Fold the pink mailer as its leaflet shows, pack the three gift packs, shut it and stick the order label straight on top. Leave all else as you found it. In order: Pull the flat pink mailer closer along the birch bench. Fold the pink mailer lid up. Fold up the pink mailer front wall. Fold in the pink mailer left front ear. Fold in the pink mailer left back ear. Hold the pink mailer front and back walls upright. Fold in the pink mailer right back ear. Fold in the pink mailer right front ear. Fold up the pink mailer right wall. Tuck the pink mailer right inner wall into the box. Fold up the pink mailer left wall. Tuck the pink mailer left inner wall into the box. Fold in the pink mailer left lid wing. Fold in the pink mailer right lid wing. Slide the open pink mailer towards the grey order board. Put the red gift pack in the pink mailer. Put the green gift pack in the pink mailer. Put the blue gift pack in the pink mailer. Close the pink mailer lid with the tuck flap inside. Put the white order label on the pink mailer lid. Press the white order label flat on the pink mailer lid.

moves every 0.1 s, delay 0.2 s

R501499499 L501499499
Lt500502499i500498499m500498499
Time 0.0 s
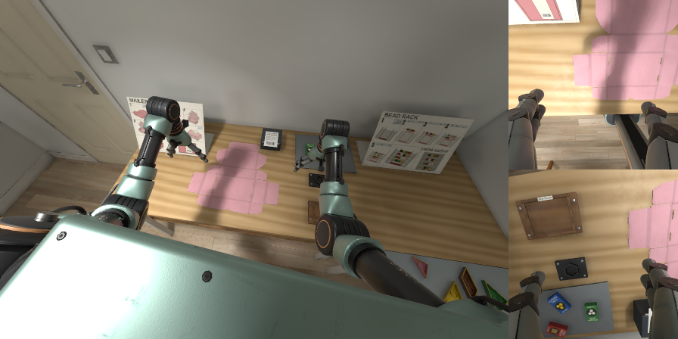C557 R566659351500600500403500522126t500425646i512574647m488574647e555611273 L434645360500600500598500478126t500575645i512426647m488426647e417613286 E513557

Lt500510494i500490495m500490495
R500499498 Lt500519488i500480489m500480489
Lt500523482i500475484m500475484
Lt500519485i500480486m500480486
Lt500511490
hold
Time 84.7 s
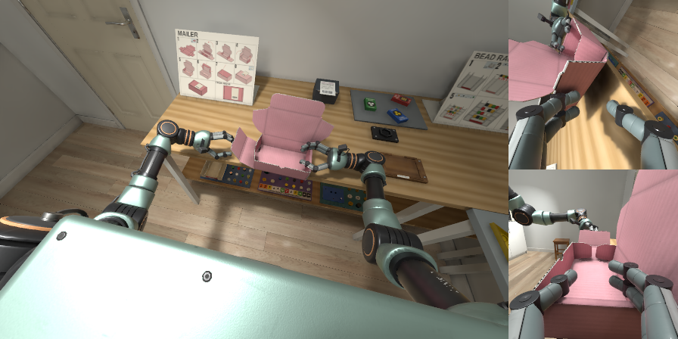C557 R551634354403507522521488597042t500470645i512528647m488529647e583612268 L480638367589545508459587471035t500527645i512474647m488474647e418616284 E513557

L511493501513508498500
hold
L501500500
hold
L503499500t500497500i500503500m500504500
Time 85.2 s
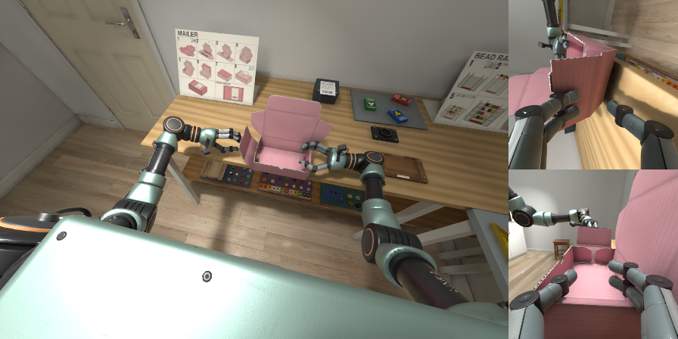C557 R551634354403506522521488597042t500470645i512528647m488529647e583612268 L485634367591540506460592498036t500527645i512473646m488474647e422616285 E513557

R501512496 L512496498500501499500t500496500i500504500m500505500
L521493497500502498500t500496500i500504500
L525493496500503499500t500496500i500504500m500504500
L526495496500503500500t500495499i500504499m500504499
L527500495500503502500t500486495i500510497m500511496
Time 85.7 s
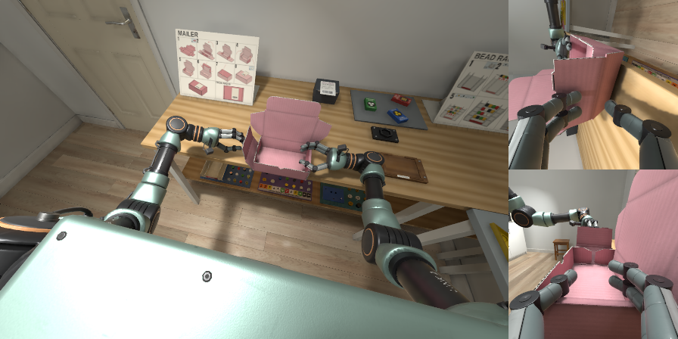C557 R551634354403506522521488597042t500470645i512528647m488529647e583612268 L491632366592538504462592499028t500523645i512477646m488478647e427618286 E513557

Rt500499501 L526505495500504504500t500479491i500516495m500517494
L519513497500504504500t500485494i500512497m500513496
L512519499500504504500t500510504i500493503m500493503
Rt500499500m500501500 L506515499i500485506
L505509499i500482508
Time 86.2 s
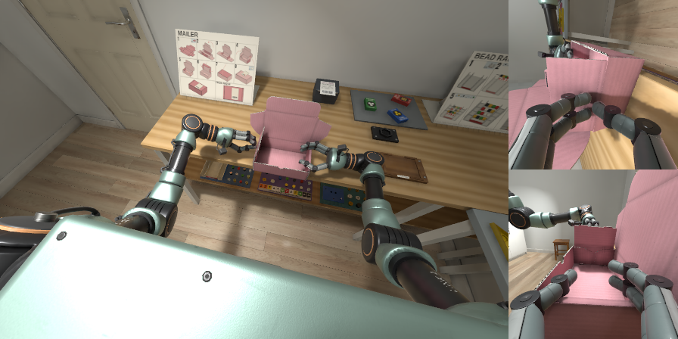C557 R550634354403506522521488597042t500470646i512528647m488529647e583612268 L502635364591542498458591502000t500504638i512493641m488493642e436619288 E513557

Rm500499500 Li500483507m500492502
Li500484508m500493502
Li500483508m500493502
Rt500498500 Li500482508
Li500481507m500499500
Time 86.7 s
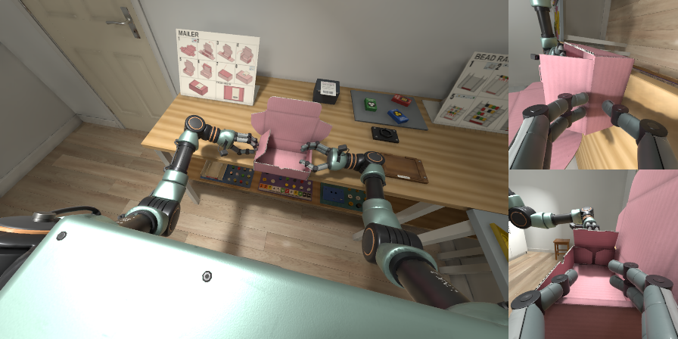C557 R551634354403507521520488597042t500470646i512528647m488530647e584612268 L502637364590543496457590503021t500521645i512485643m488480646e437619289 E513557

Li500480506m500502499
Rm500498500 Li500479506
Li500479506
Li500478506m500501500
Li500477506
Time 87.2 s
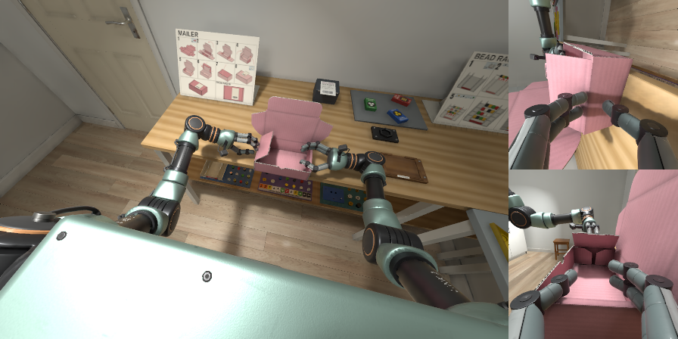C557 R551634354403507521521488597042t500470646i512528647m488529647e584612268 L502637364590544496456590502022t500521645i512484645m488479646e437619289 E513557

Li500476506
Li500476506
Li500475505
Li500475505
Li500475505
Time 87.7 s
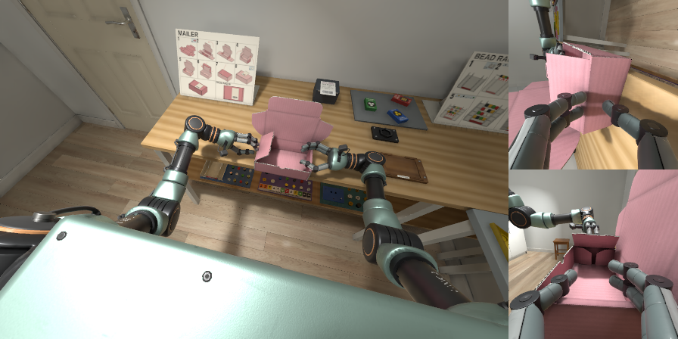C557 R552634354403507522521488597042t500470646i512528647m488529647e584612268 L502637364590544496456590502022t500521645i512483646m488480646e437619288 E513557

Rt500499500 Li500475505
hold
hold
Li500475504
Li500475504
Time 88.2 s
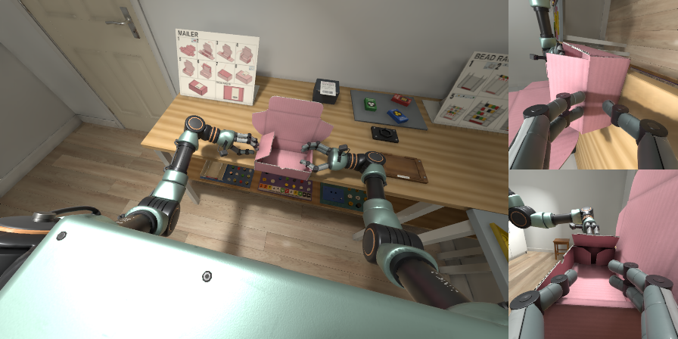C557 R552634354403507522521488597042t500470645i512528647m488529647e584612268 L502637364590544496456590502023t500521645i512481647m488480646e437619288 E513557

Li500475504
hold
hold
Rt500498500
Rm500498499
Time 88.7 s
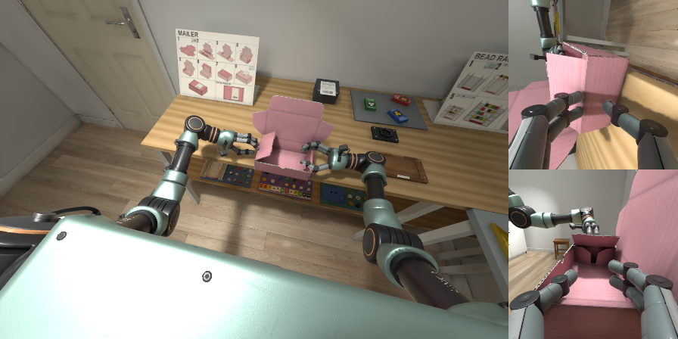C557 R552634354403507522521488597042t500470645i512528647m488529647e584612268 L501637364590544496456590502024t500521645i512479647m488480646e437619289 E513557

Li500478504
hold
Rt500498501m500499500 L508499500i500479504
L506493503499501500500
Rm500499501 L508489504500501501500i500480503
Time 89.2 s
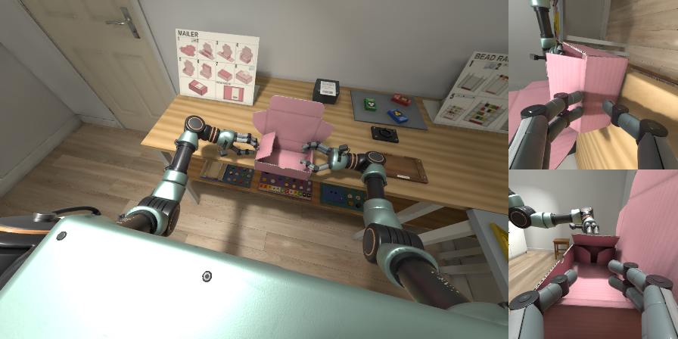C557 R552634354403507522521488597041t500470645i512528647m488528646e584612268 L501637364590543496457590502025t500521645i512478647m488480646e437618289 E513557

L514490502500500502500i500482503
Rm500499501 L516498498
L510510498i500488502
L505516499500500499500i500489502
Rt500501500 Li500490503
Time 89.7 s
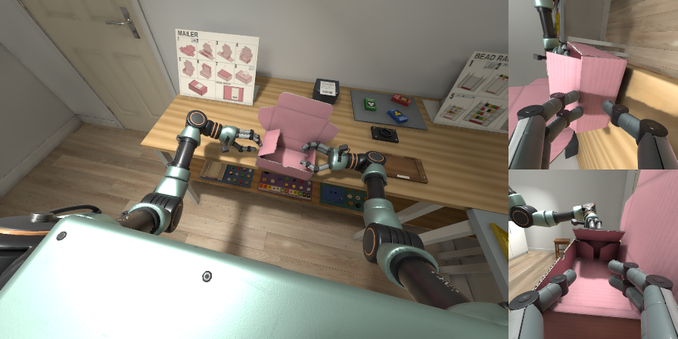C557 R552634353403507521520489597043t500468646i512528647m488529647e584612268 L504635365589544494456590503027t500521645i512474648m488480646e439618291 E513557

L507504498i500491503
Li500492503
Rt500501500 Li500491503
Li500490503
Rt500502501 Li500490503
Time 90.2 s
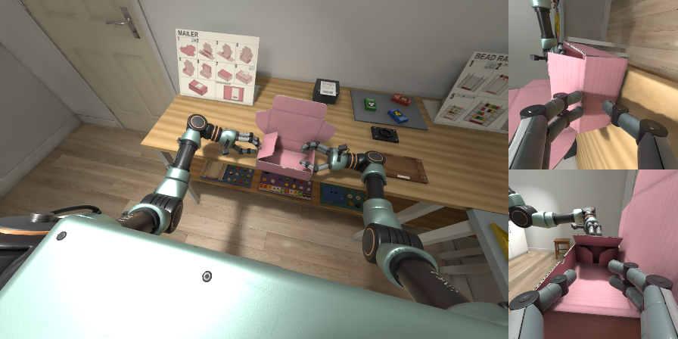C557 R551634354403508521520489597043t500469646i512528647m488529647e584612268 L503637365590543494457590503025t500521645i512478647m488480646e439618290 E513557

hold
Rt500502500 L504501500
L499501503500501501500
L495500506500502501500
L494498507
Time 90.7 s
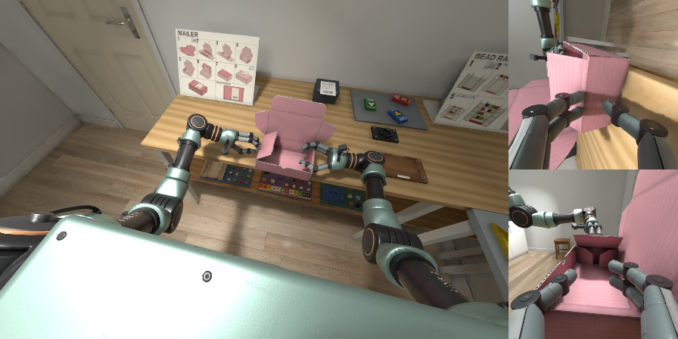C557 R551634354402507521520489597042t500470646i512528647m488529647e584612268 L502638365590544494457590503025t500521645i512478647m488480646e438617291 E513557

Rm500499499 L495496505500501500500i500493501
L497494503500500501500i500499500
L500490501500500502500i500502499
Rm500499500 L502486500500500503500i500505499
L506484499501501506500i500506498
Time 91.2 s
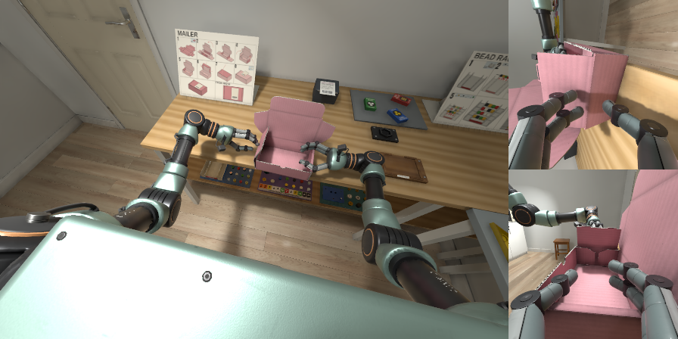C557 R551634354403507521520489597041t500470646i512528647m488529646e583612268 L500635367589545492455589504028t500521645i512471649m488480646e437615294 E513557

L511486498501501509500i500506498
L514492497501502512500i500505498
L515499497501502513500i500504499
L513507498501502510500
L507514499500501504500
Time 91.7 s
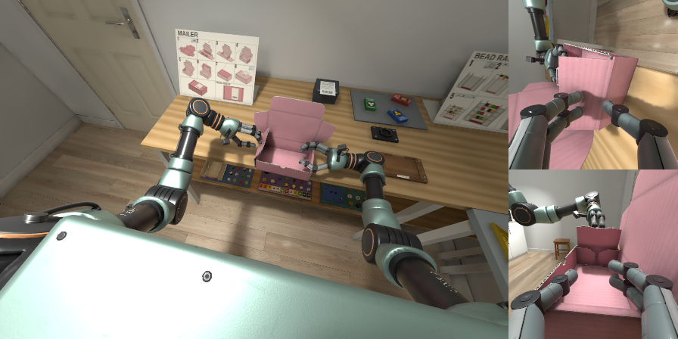C557 R551634354403507521520489597041t500470646i512528647m488529646e583612268 L505630366580559491441581507024t500521645i512479646m488480646e444615296 E513557

Rt500500499 L502514500
L500509500
L501504500500500500500i500502500
Rt500499500 Li500503500
Rm500498501 Li500504500
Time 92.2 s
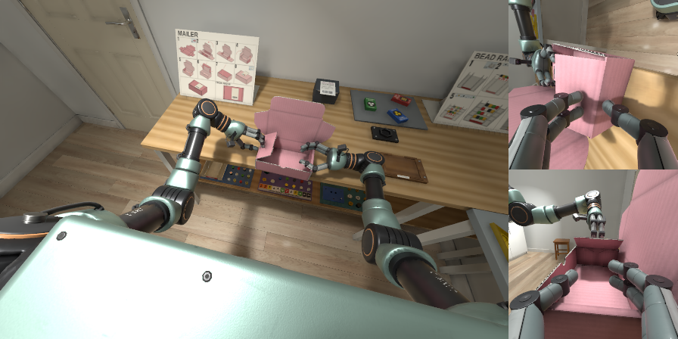C557 R551634354403507521521489597041t500471645i512528647m488529646e583612268 L506634366578562490439579507025t500521645i512478647m488480646e446615295 E513557

hold
Rt500498501
Rm500498500 Li500504499
L501502501500500500500
L500509502500500495500i500504499
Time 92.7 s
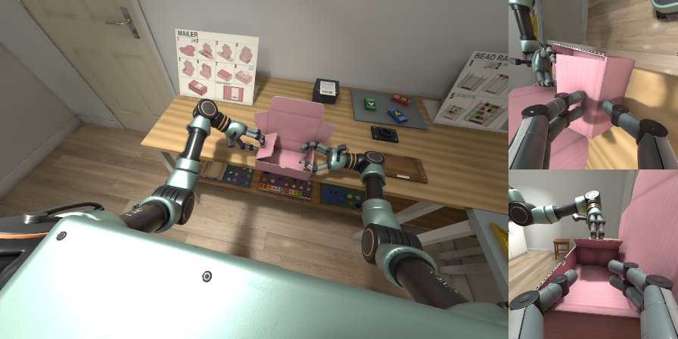C557 R551634354403507522521489597042t500469645i512528647m488529647e583612268 L506634366578562490439579507024t500521645i512479647m488480646e446615295 E513557

Rm500498499 L499517503499499489500i500505499
L498523502498498488500
L498523501499498491500
L498519501499498495500i500508498
L499513501i500508497m500503499
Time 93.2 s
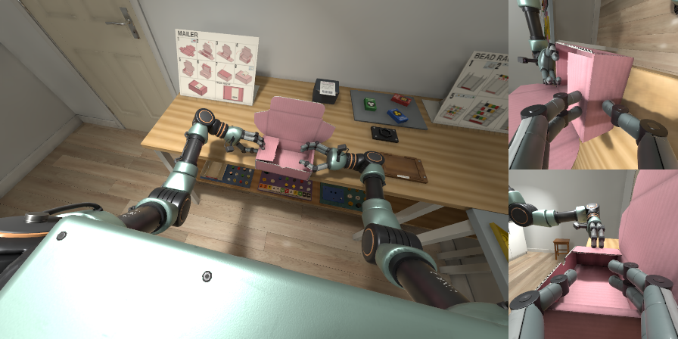C557 R551634354403507522521489597042t500470646i512528647m488529646e583612269 L506641366587548490452588506028t500521645i512476648m488475647e443616294 E513557

L499508501t500496499m500508498
Rt500499500 L500502501500499503500t500490497i500515496m500514497
L500495501500500506500t500483494i500521494m500520495
L501488500500501510500t500479491i500526492m500524493
L505489500501503516500t500484493i500521493m500519494
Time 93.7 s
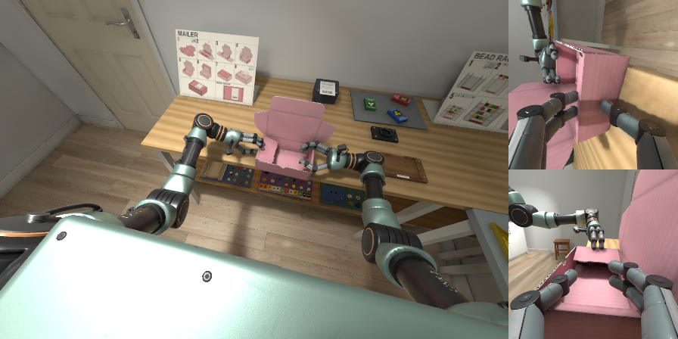C557 R551634354403507521521489597042t500470646i512528647m488529646e583612269 L506640366587549491451587505024t500516644i512476647m488475647e443616294 E513557

L509493499503504521500t500491497i500513496m500511497
L510498499503504524500t500499500i500505498m500503499
L509503499503504524500t500504502i500501500m500498501
L509510499504505524500t500505502i500499501m500496502
L508516499504506523500i500498501
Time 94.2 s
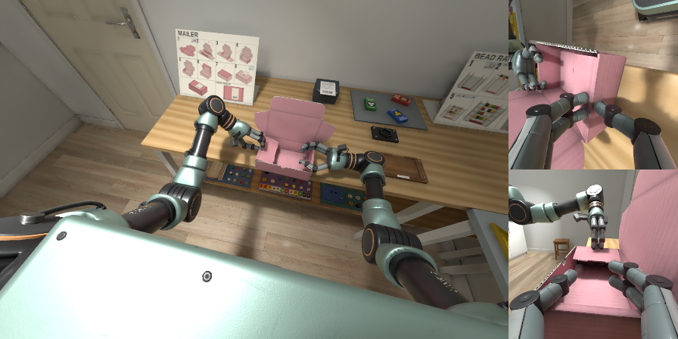C557 R551634354403507522521489597042t500470646i512528647m488529646e583612268 L508637366563577490424563513008t500511642i512486644m488485644e455613298 E513557

Rm500499501 L508523499506507521500t500505502m500498501
L507530498508506517500i500501500
L504524498506504510500t500502501i500502500
L502511499i500502500m500500499
Rt500501500 Li500502500m500499500
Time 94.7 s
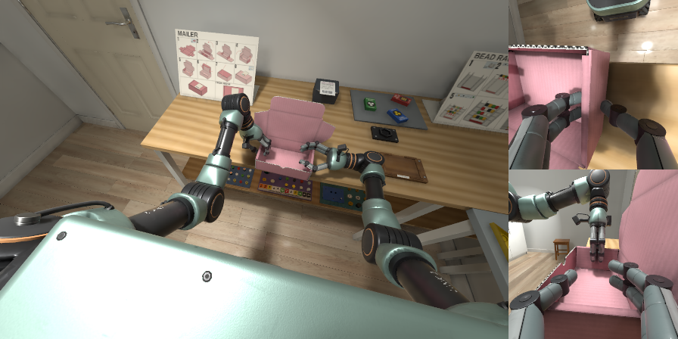C557 R550634354403507522521489597042t500470646i512528647m488530647e583612268 L509646366535594495410535527021t500519645i512480646m488480646e468611295 E513557

Rm500498499 Lt500500501
Lt500498499i500504499m500502500
L500503500t500490496i500509497m500507498
L499503501t500488496m500508498
L499504501t500488496i500510497m500508498
L498504502i500511497m500508498
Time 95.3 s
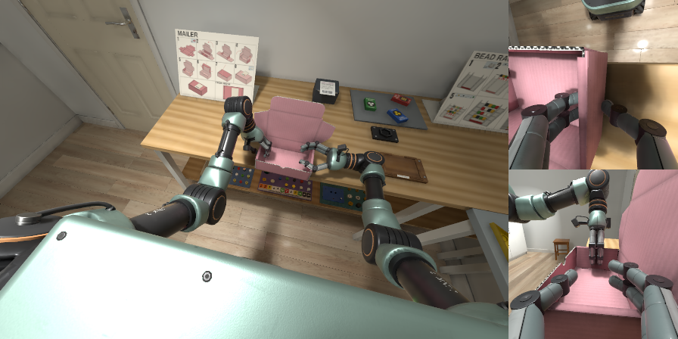C557 R550634354403507522521489597041t500470646i512528647m488529646e583612268 L509646366534594495410534527021t500518644i512480646m488480646e469611295 E513557

Rt500499500 L498504502t500488496i500513497m500509498
Rt500499500 L498504502t500488495i500514496m500510497
L498504502
Lt500487494i500516495m500512496
L498504502
Lt500486494i500517495m500513496
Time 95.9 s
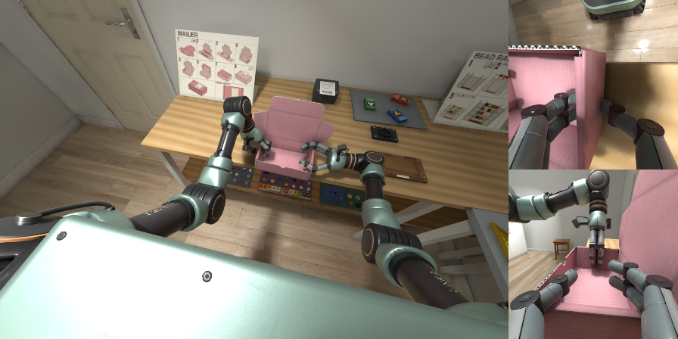C557 R550634354403507522521489597041t500470645i512528647m488529646e583612269 L509647367535594495410535527020t500516644i512479647m488479646e468611296 E513557

L498504502t500485493i500518494m500513496
hold
Rt500499500 Lt500484492i500518494m500514496
L497504502499500497500
L496504503498500492500t500482491i500520493m500515495
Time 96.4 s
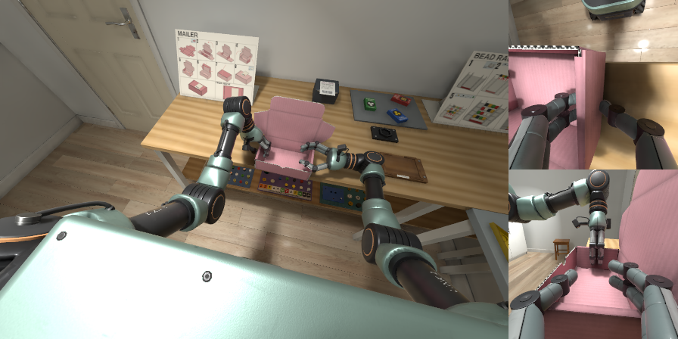C557 R550634354403507522521489597041t500470645i512528647m488529646e583612269 L509647367535594495410535527018t500515644i512480646m488480646e468611296 E513557

L495503503497500489500
Rm500499501 L495502503496500488500t500482491i500522492m500517494
L496502503497500491500
L497501502499500495500t500482491i500524490m500520493
Rm500498500 L498501502501500501500t500482491i500526489m500521492
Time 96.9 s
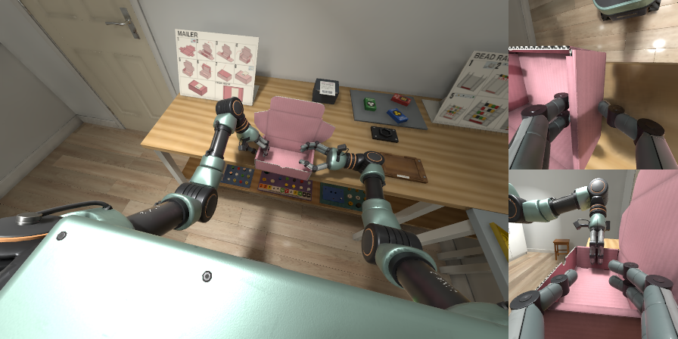C557 R550634354403507522521489597042t500470645i512528647m488529647e583612268 L508647367549587490417550526018t500514642i512478647m488479647e460612297 E513557

L499502502502500506500
L500502501503499511500
Rm500498499 L500504501504499514500
L500505501504499516500
Rm500498499 L499506501504499516500
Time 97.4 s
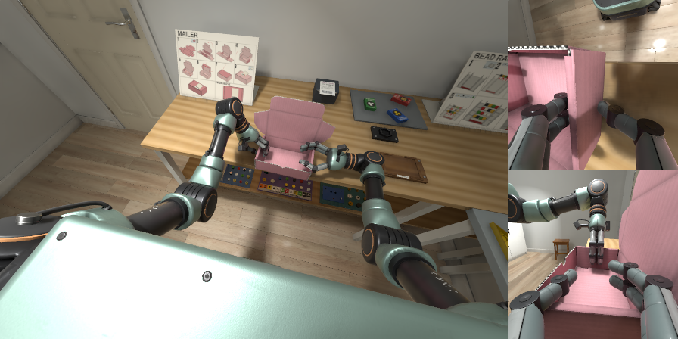C557 R550634354403507522521489597042t500470645i512528647m488529647e583612268 L509647367542591493413542527017t500514642i512479647m488479646e466612296 E513557

L498507502503499511500t500480490i500524491m500518494
hold
Lt500478489i500522492m500516496
L496508502500500502500
hold
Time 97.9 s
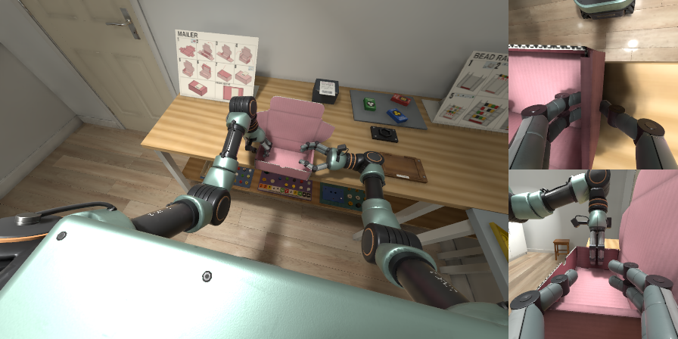C557 R550634354403507522521489597041t500470645i512528647m488529646e583612269 L509647367527596498407526528017t500515644i512481645m488481645e472611295 E513557

hold
L496507502499500497500
Rm500499501 L495506503497500492500
L495505503496500490500
L495504503496500489500
Rt500498500 L495503502497501489500
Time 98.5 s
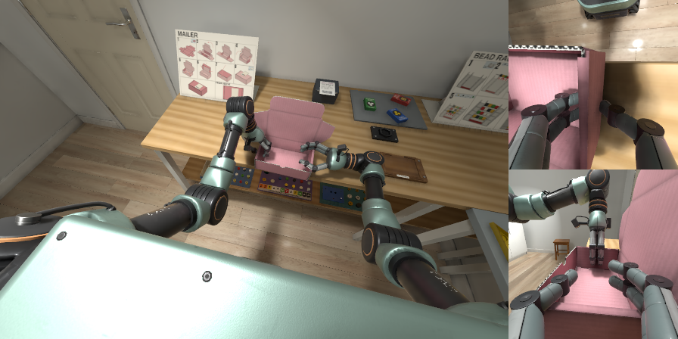C557 R550634354403507522521489597041t500470645i512528647m488529647e583612269 L509647367534594495410534527017t500515643i512480646m488480646e467611296 E513557

L496502502497501489500i500525490m500519494
L497501502497501488500
L497500502497500488500
Rm500498499 L497499502497500490500t500482491i500527488m500521492
L498499502498500494500
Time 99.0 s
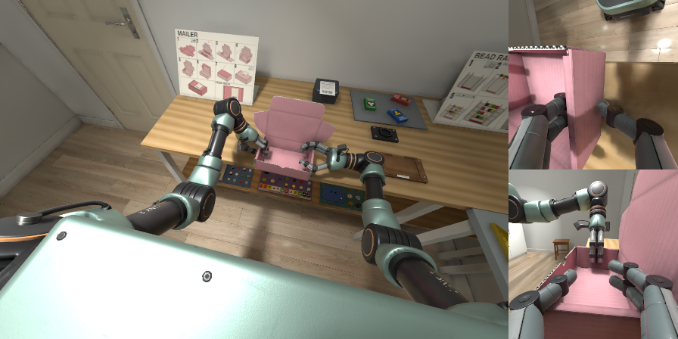C557 R550634354403507522521489597043t500469645i512528647m488529647e583612268 L508647367552585490419553526017t500513642i512479647m488479647e458613297 E513557

Rt500500501 L500499501500500500500
L500500501502500505500i500522490m500516494
L501501500503500510500
L501502500504499513500
Rt500500499m500499500 L502503500504499514500
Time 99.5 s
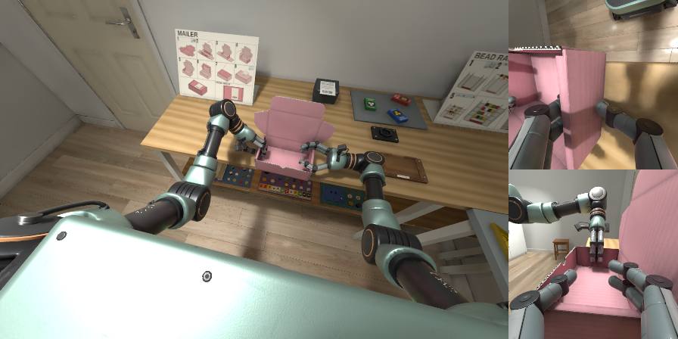C557 R550634354403507522521489597042t500469646i512528647m488528646e583613268 L508647367553584490420554526011t500512642i512483646m488483646e460612297 E513557

L501504500503499515500t500482491m500513496
Rt500500499 L501505500503499516500
L501506500503500514500
L500506500502500509500
L499506501501500504500t500481490i500517494m500510497
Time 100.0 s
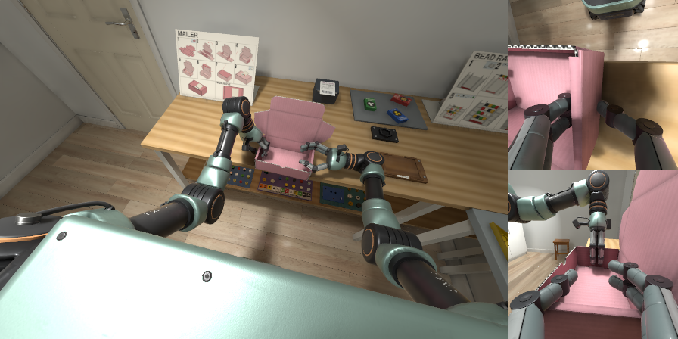C557 R550634354403507522521489597041t500470645i512528647m488529646e583612269 L508647367530595497408530527010t500512643i512485644m488485645e471611295 E513557

hold
Rm500499501
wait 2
L500501501500500500500
Rt500498501
Lt500479488i500518493m500511496
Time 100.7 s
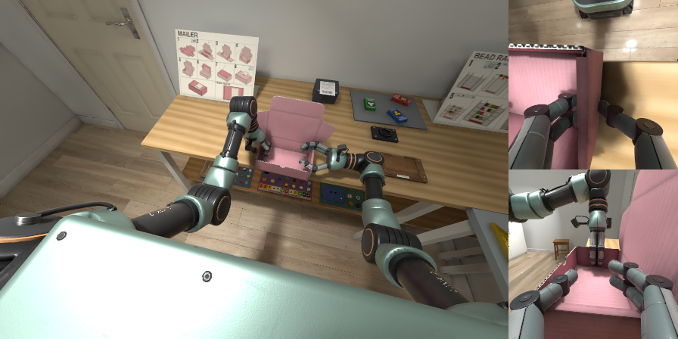C557 R550634354403507522521489597041t500470645i512528647m488530647e583612268 L509647367525597498407525527010t500513643i512486644m488485645e472610295 E513557

hold
Rm500498499 L500500500500500500500
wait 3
Rt500500499
Lt500488495i500509497m500505499
Rt500500499 Lt500499500i500501500m500501500
Lt500502500i500499500m500499500
Lt500502500i500498500m500497500
Lt500503499i500497500m500496500
Rt500499501
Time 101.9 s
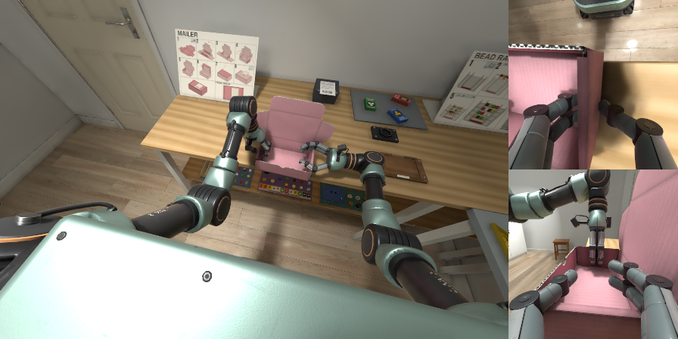C557 R550634354403507522521489597041t500470645i512528647m488529646e583612268 L509647367526597498407525527014t500515644i512484644m488484646e472611294 E513557

Li500498500
Lt500503501i500498501m500498500
Rm500500501 L500497501498499497500t500504502i500497502m500497501
Rm500500501 L500491502494497490500t500505502i500497502
L499485503492494482500t500504501i500497501
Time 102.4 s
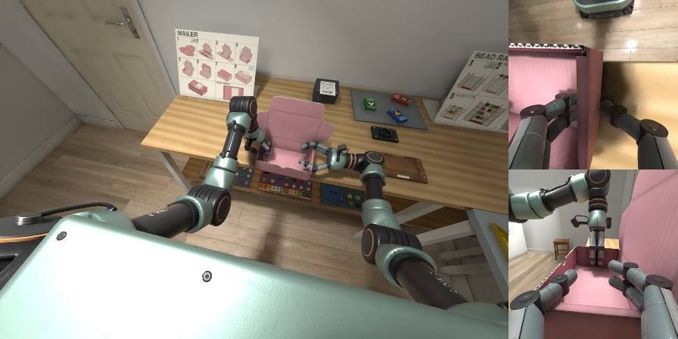C557 R550634354403507522521489597042t500470646i512528647m488529646e583612268 L509647366526597498407526527021t500518643i512481645m488480646e472611295 E513557

Rm500499500 L496481502492491476500t500503501m500498500
L495481502493491472500
Rm500498499 L494486501494493470500
L494492501495495469500t500501500
L493497501495499468500
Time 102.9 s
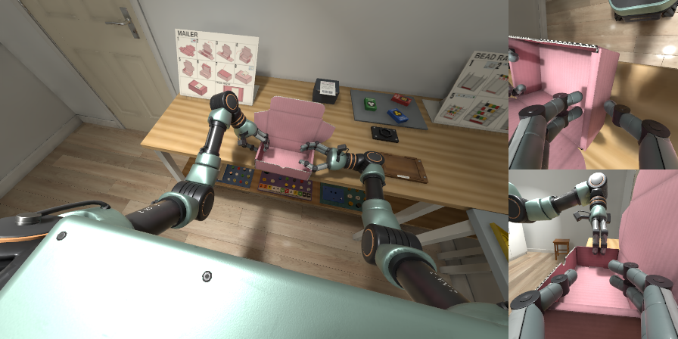C557 R550634354403507522521489597042t500470646i512528647m488530647e583612268 L508638367561579492422561511029t500523645i512478646m488477647e454613297 E513557

L493503501496501471500
L493509500497502476500
L495515499498502484500
Rt500500499 L498519500
L500515500
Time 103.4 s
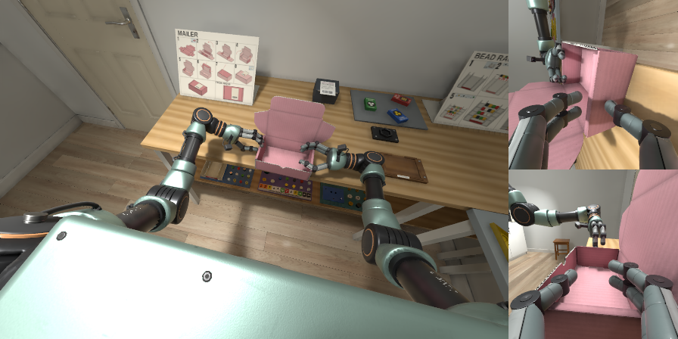C557 R551634354403507522521489597042t500470646i512528647m488529646e583612268 L505638367591540488460591505030t500524645i512477646m488477646e441614296 E513557

L501511500m500503500
L501508500i500507499m500506499
Li500509499m500509499
Li500511499m500511498
Rt500498501 Li500513498m500512498
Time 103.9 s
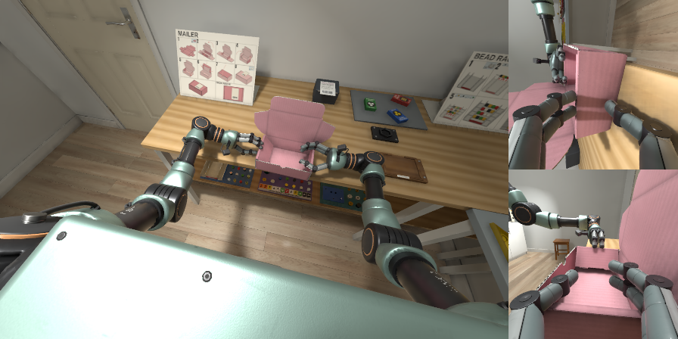C557 R551634354403507522521489597040t500471645i512528647m488529646e583612269 L505642368592536487464593505037t500524645i512470647m488470648e441614297 E513557

Li500514498m500513498
Rt500497501 Li500515497m500514497
Li500516497m500515497
Li500516497m500516497
Li500517496
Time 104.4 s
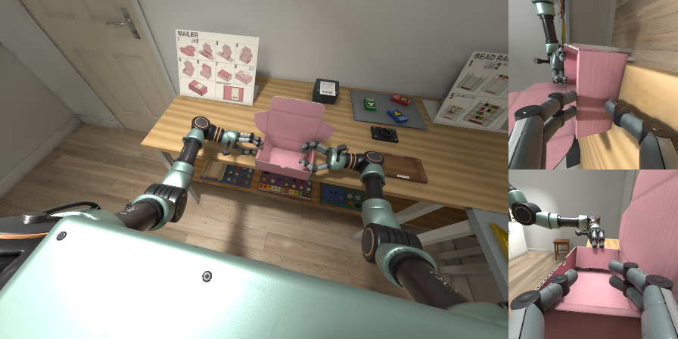C557 R551634354403507522521489597041t500470646i512528647m488529646e583612269 L505641368592536487465593506035t500524645i512472647m488472647e441614297 E513557

Li500517496m500516496
Li500517496m500516496
Li500517496m500517496
hold
Rt500498500 Li500517495m500517495
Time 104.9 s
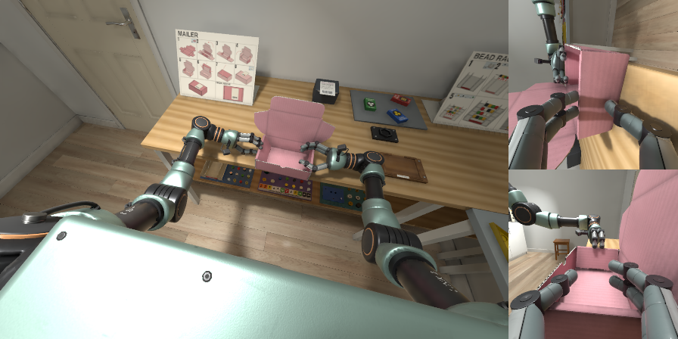C557 R551634354403507521521489597042t500470646i512528647m488529646e583612269 L505641368593536487465593506033t500524645i512474647m488474647e441614297 E513557

Li500517495
Rm500498501 L501507499499499505500i500509498m500508498
L503498498500498511500t500492498i500509498m500509498
L505490497501497517500t500483494i500515496m500515496
Rm500498500 L507490497502500521500t500475489i500521492m500521492
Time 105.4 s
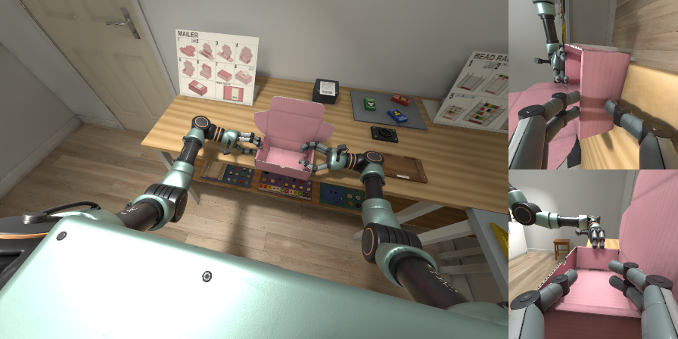C557 R551634354403507521521489597042t500470646i512528647m488529647e583612269 L505640368592538488462592505031t500524645i512476647m488476647e441615296 E513557

L508495498503503523500t500482492i500516494m500516494
L508499498503504523500t500511505i500495502m500495502
Rm500498499 L508502498503503523500t500517507i500492503m500492504
L509505498503503523500t500519508i500491504m500490505
L508506499503504523500t500514504i500495502m500493503
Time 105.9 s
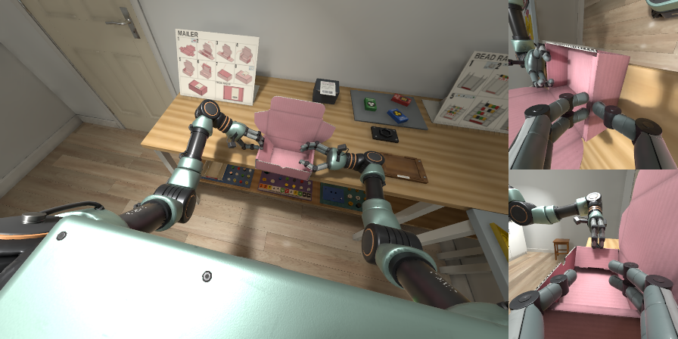C557 R551634354403507522521489597043t500469646i512528647m488529647e583612268 L507637366571569490432572511008t500511642i512485645m488486644e452614297 E513557

Rt500500499 L506509500504505521500i500499500
L505514501505506519500i500502499
L504519500507506515500t500496499
Rt500499500m500499500 L504518500507504510500t500493498m500502499
Rt500499501m500501500 L502511500505502506500t500493498i500503500m500503499
